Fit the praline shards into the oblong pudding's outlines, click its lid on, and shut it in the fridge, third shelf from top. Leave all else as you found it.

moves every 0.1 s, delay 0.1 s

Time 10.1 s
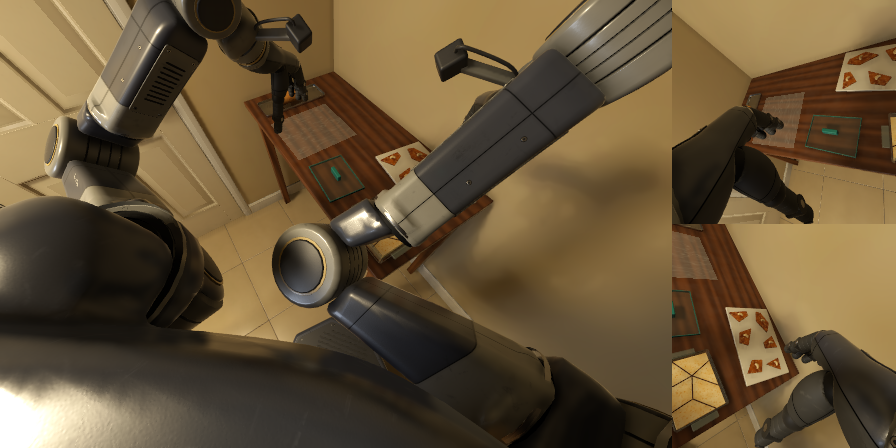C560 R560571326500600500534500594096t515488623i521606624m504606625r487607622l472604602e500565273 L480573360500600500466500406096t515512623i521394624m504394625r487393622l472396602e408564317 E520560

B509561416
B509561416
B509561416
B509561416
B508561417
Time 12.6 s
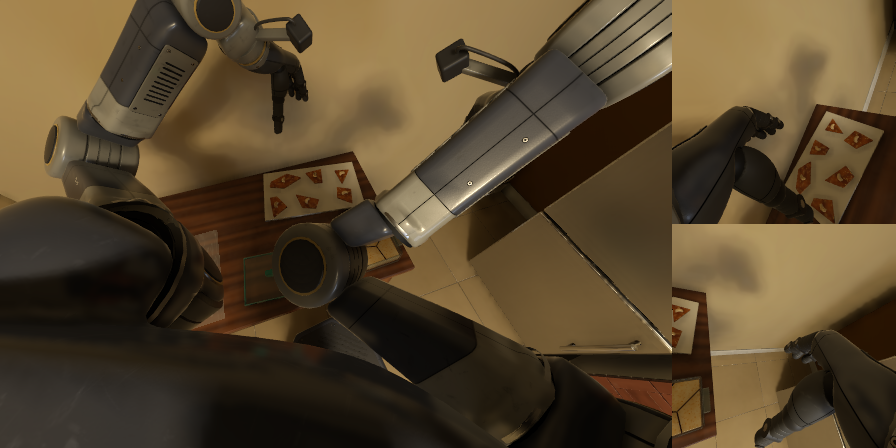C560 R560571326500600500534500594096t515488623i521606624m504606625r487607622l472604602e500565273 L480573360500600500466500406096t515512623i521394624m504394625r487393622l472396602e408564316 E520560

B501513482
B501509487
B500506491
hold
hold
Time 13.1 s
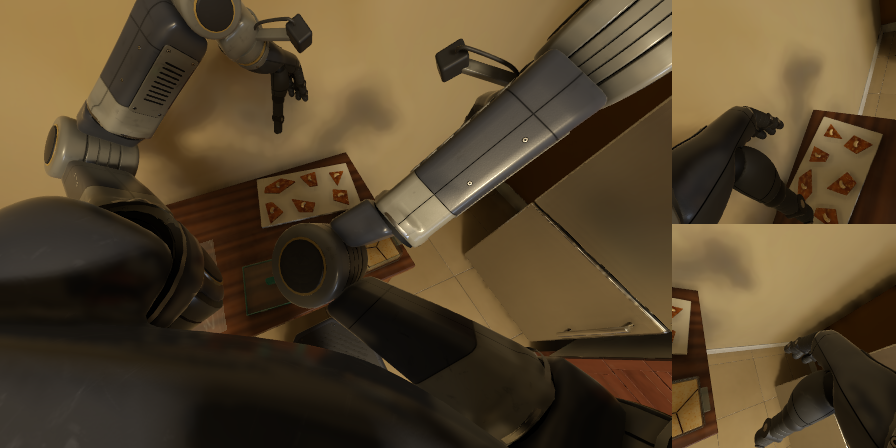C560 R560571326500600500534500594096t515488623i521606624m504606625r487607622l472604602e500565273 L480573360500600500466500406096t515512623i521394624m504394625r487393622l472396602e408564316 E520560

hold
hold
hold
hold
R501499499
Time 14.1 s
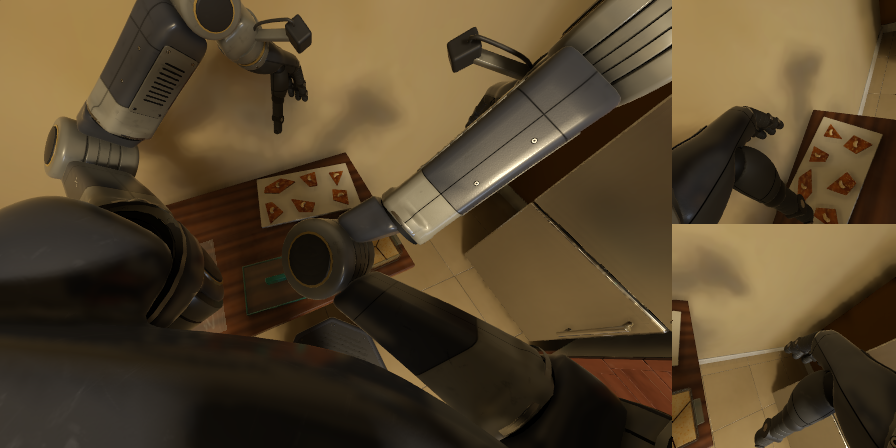C560 R564566329500600510539491592096t515488623i521606624m504606625r487607622l472604602e503567277 L480573360500600500466500406096t515512623i521394624m504394625r487393622l472396602e408564316 E520560

R518478509513505501500e519508517
R520473509515505500500e524511519
R521470508517505499500e527513519
R521468507518505499500e531514519
R520466506518504498500e536515519
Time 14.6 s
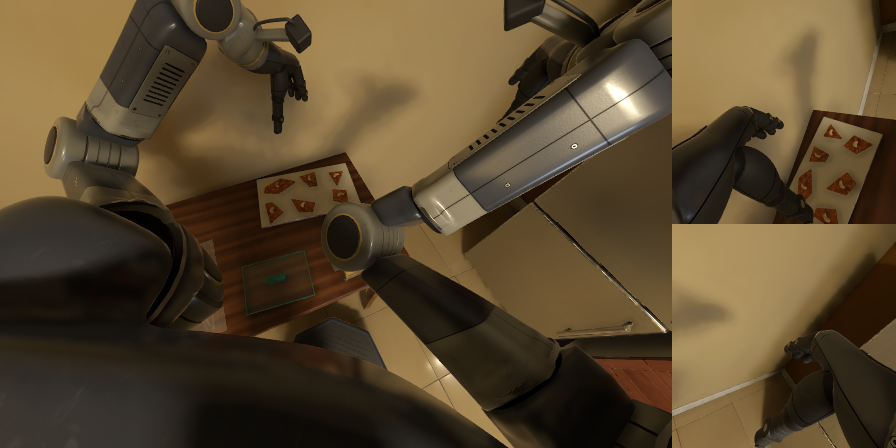C560 R575551336503592538547465581096t515488623i521606624m504606625r487607622l472604602e517572287 L480573360500600500466500406096t515512623i521394624m504394625r487393622l472396602e408564316 E520560

R518465504518502497500e541515518
R515466503517501497500e544516516
R511468502516499496500e547517513
R506472500515497495500e550518509
R501478499512495494500e552518504
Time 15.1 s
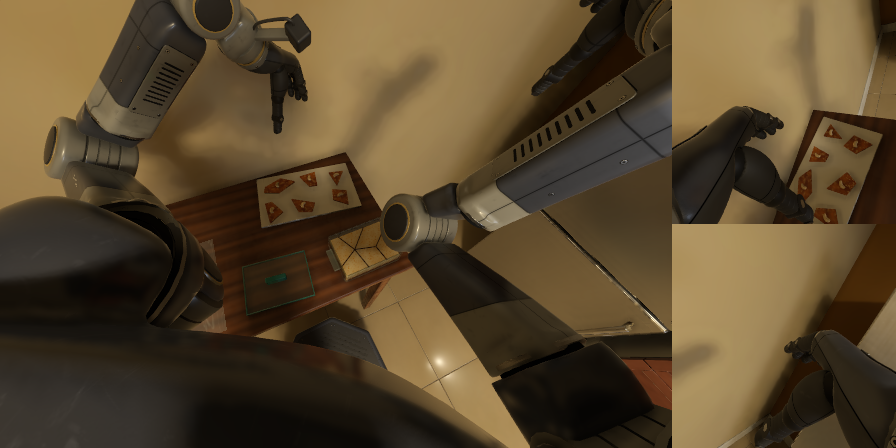C560 R581532339509576565544439566096t515488623i521606624m504606625r487607622l472604602e542581295 L480572360500600500466500406096t515512623i521394624m504394625r487393622l472396602e408564316 E520560

R497486500509493494500e553518499
R495495500506492494500e554518494
R495504499502492495500e554517490
R497511499498493495500e553514486
R500518499495494495500e551512482
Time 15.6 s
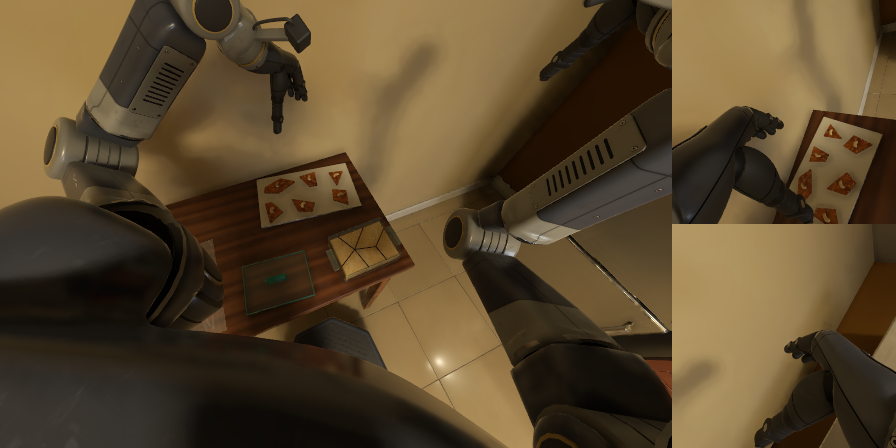C560 R579531340509570571527430566096t515488623i521606624m504606625r487607622l472604602e572590291 L479573360500600500466500406096t515512623i521394624m504394625r487393622l472396602e407564316 E520560

R505524499493496495500e549511478
R510529498491499496500e546510474
R515533497489501497500e543508471
R518536495488501497500e540507469
R520538493488502498500e536506467
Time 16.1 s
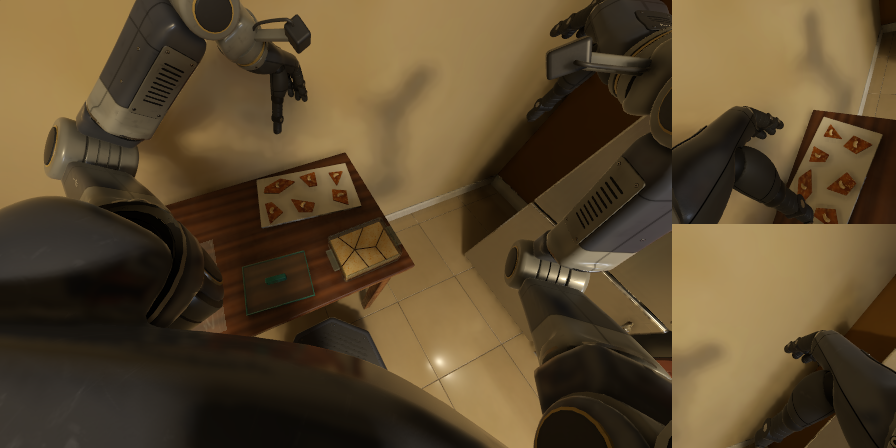C560 R585549339514581557521441578096t515488623i521606624m504606625r487607622l472604602e597595277 L479573360500600500466500406096t515512623i521394624m504394625r487393622l472396602e407564316 E520560

R520540491487503500500e532505466
R520540489487503501500e528503466
R519540486487504502500e524503466
R518540484487504504500e519503467
R517538483488504504500e516503469
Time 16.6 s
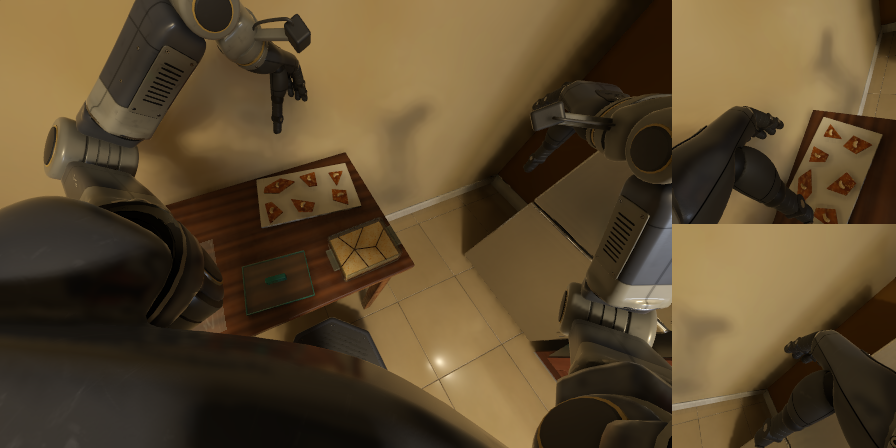C560 R596572333514593534528463589096t515488623i521606624m504606625r487607622l472604602e612597257 L479573360500600500466500406096t515512623i521394624m504394625r487393622l472396602e407564316 E520560

R515535482489504504500e513502471
R512532482490504505500e510502474
R510528483491503505500e507501477
R508525484492503505500e505501480
R507520486493503504500e505500483
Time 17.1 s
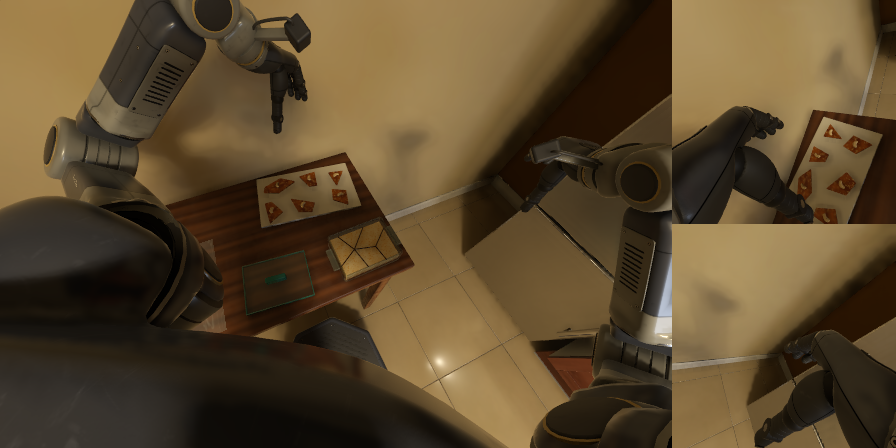C560 R602590323507599515536483592096t515488623i521606624m504606625r487607622l472604602e617599243 L479572360500600500466500406096t515512623i521394624m504394625r487393622l472396602e407564316 E520560

R505516488494503503500e504500487
R503512490496502503500e502500490
R502508493498501502500e501500493
R501503496
R500500498499500500500
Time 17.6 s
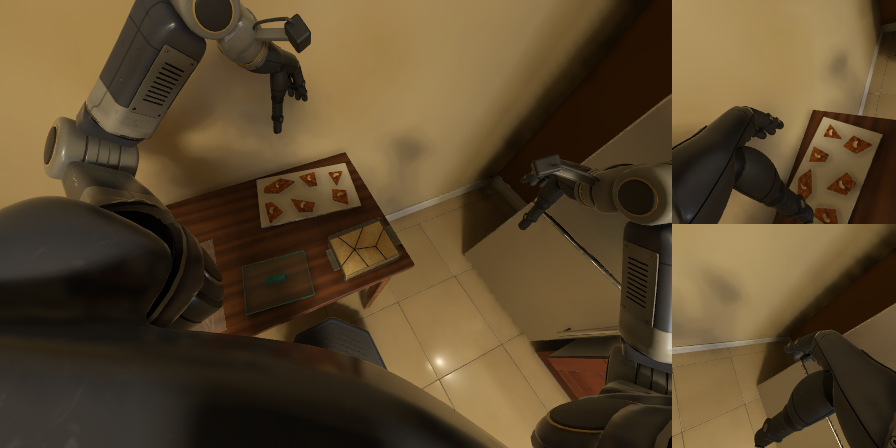C560 R604596319503600508540491591096t515488623i521606624m504606625r487607622l472604602e618599237 L479572360500600500466500406096t515512623i521394624m504394625r487393622l472396602e407564316 E520560

hold
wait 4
R500499498
hold
hold
hold
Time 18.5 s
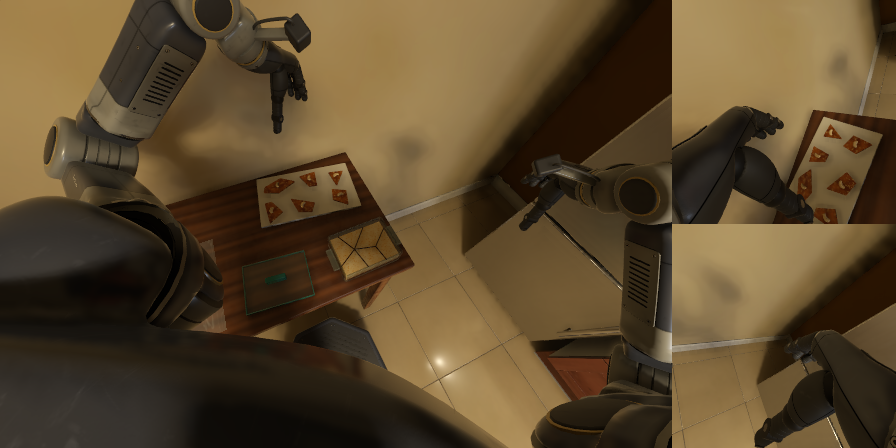C560 R604596318503600508540492591096t515488623i521606624m504606625r487607622l472604602e618599238 L479572360500600500466500406096t515512623i521394624m504394625r487393622l472396602e407564316 E520560

Li499500500m500504500
Li498500500m500524497r500516501l500505502
Li496500500m501550480r500544493l502529507
Li495500500m502554456r502562465l506558491
Lm502534457r503547448l507558463
Lm501512474r502519457l505532455
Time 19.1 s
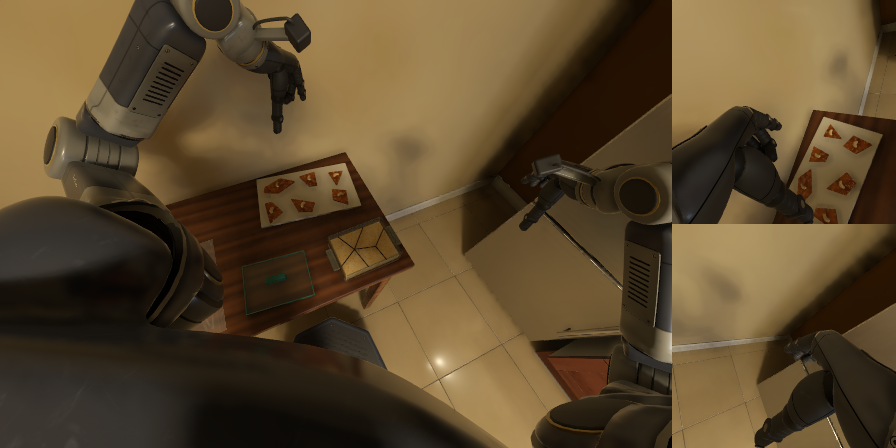C560 R604596318503600508540492591096t515488623i521606624m504606625r487607622l472604602e618599238 L479572360500600500466500406074t515512623i516395624m505451593r488451601l476443603e407564316 E520560

Lr501503481l501507467
Lm500501495l500500490
Lt500498501i500502501r500501496l500500495
L500503500500499500500t500490501i500511501r500500496
L500509503500498500500t500488501i500512501l500499498
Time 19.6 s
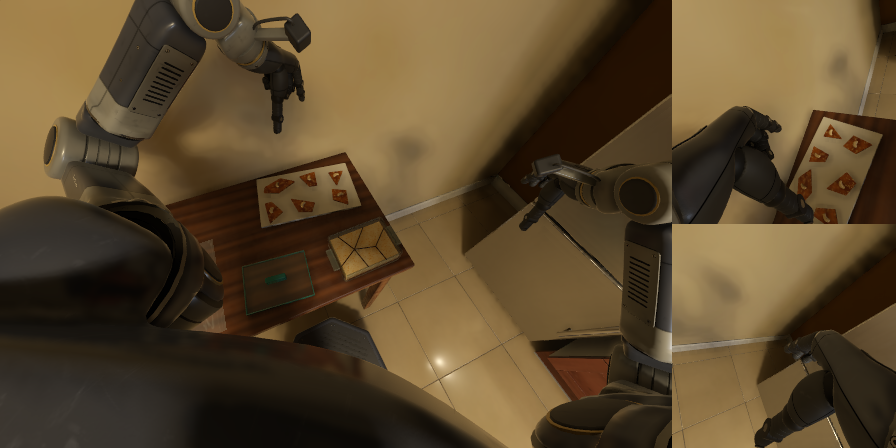C560 R604596318503600508540492591096t515488623i521606624m504606625r487607622l472604602e618599238 L479573360500600500467500406067t515510624i515401626m506456575r490460567l478461560e407564316 E520560

L500518507500497500500t500487501i500512500
L499526510500495500500i500510500
L499534514500493500500i500511500
L498540517501491500500t500497498i500511500e502519496
L499543519501491500500t500492499i500511499e503520496
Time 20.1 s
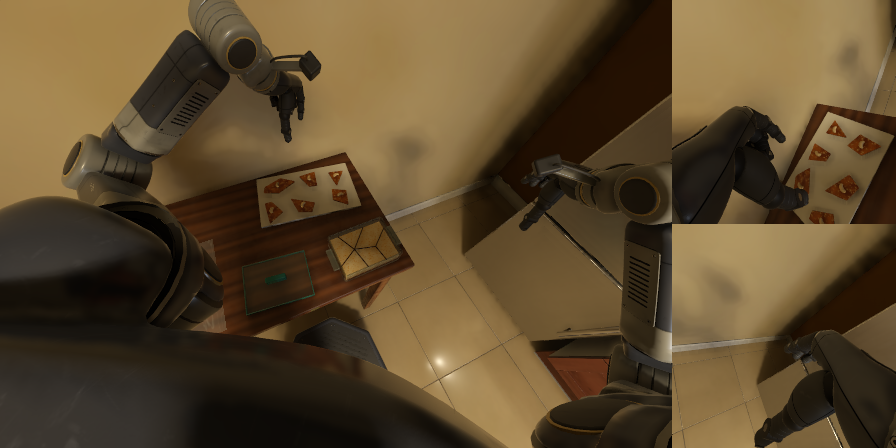C560 R604596318503600508540492591096t515488623i521606624m504606625r487607622l472604602e618599238 L479589367500600500477500403043t515496625i515420626m506456575r490460566l478461560e408573315 E520560

L499544519501491500500t500490500i500507500e506522497
L499544518500491500500t500489500i500505500e506522497
L499544518500491500500t500489500i500504500e508520498
L499544519501491500500t500490500e509520498
L498544519501491500500t500494499i500510498m500500499r500500499l500500499e511519499
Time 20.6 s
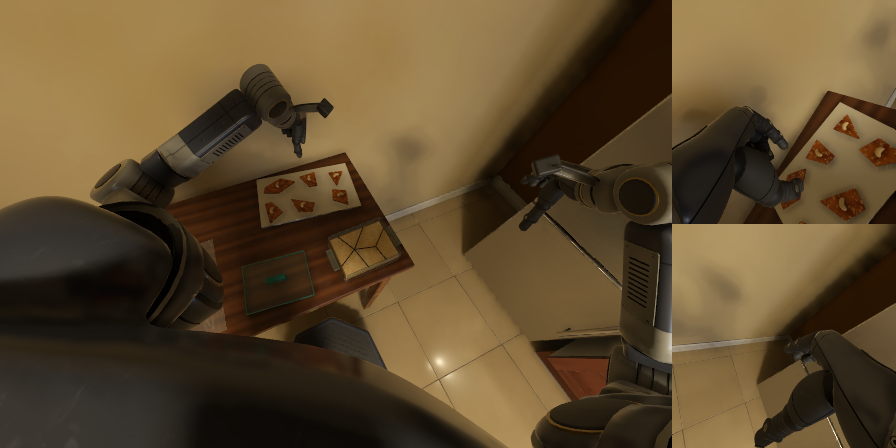C560 R604596318503600508540492591096t515488623i521606624m504606625r487607622l472604602e618599237 L479615379500600499495499400022t515480625i516429625m506456574r490460566l478461560e412585313 E520560

L498544519501491500500t499500500i500501500m500500499r500499500l501500500e512518500
L499544519501491500500t500495499i500505499r500500499e514517501
L499543519501491500500t501483496i502513496m500500498r500500498l500500498e516516502
L499543518500491500500t500499500i499497500m500500501r500501500l499500500e517515503
L499539516500491500500i499493502r500500501l500500501e517512504
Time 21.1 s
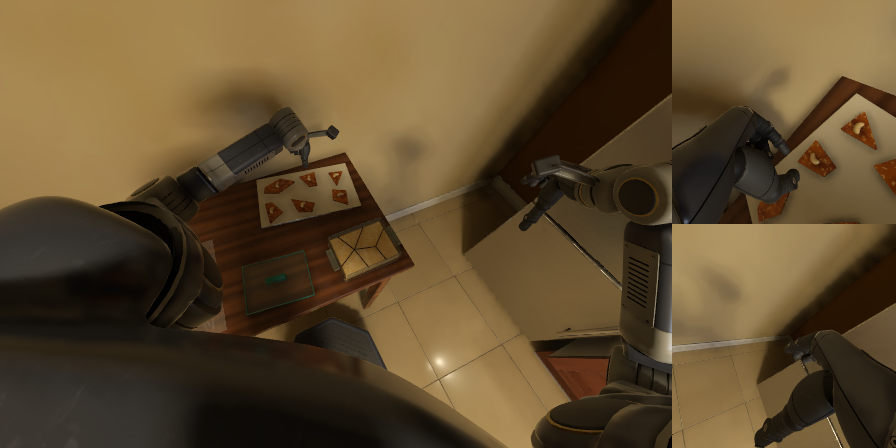C560 R604596318503600508540492591096t515488623i521606624m504606625r487607622l472604602e618599237 L478640390500600499512499401005t516468622i517440623m506457573r490460565l478461558e419594314 E520560

L499532514501493500500
L499522510501495500500
R499499498 L499514506501497500500
L499507502
L499501499500499500500
